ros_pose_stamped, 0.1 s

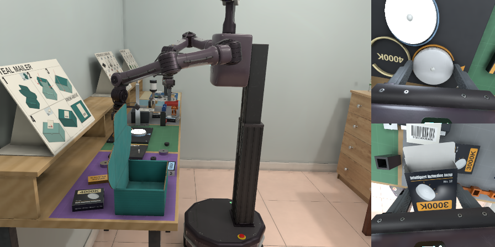R 390 -219 153, 0 0 -100, 28 -96 0, 88. L 612 177 29, 0 -8 -100, -5 100 -8, 83. Base. Camera 311 1614 504, -2 -96 -28, -100 1 3
right_pose: {position: {x: 0.3900, y: -0.2193, z: 0.1530}, orientation: {x: -0.990, y: -0.139, z: 0.001, w: 0.000}}
right_gripper: {position: 0.0881}
left_pose: {position: {x: 0.6115, y: 0.1769, z: 0.0292}, orientation: {x: 0.026, y: -0.999, z: 0.039, w: 0.000}}
left_gripper: {position: 0.0829}
base: {forward: 0.0000, left: 0.0000, turn_left: 0.000}

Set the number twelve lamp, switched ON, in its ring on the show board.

right_pose: {position: {x: 0.3901, y: -0.2191, z: 0.1531}, orientation: {x: -0.990, y: -0.139, z: 0.001, w: 0.000}}
right_gripper: {position: 0.0839}
left_pose: {position: {x: 0.6099, y: 0.1774, z: 0.0293}, orientation: {x: 0.026, y: -0.999, z: 0.039, w: 0.000}}
left_gripper: {position: 0.0805}
base: {forward: 0.0002, left: 0.0000, turn_left: 0.000}
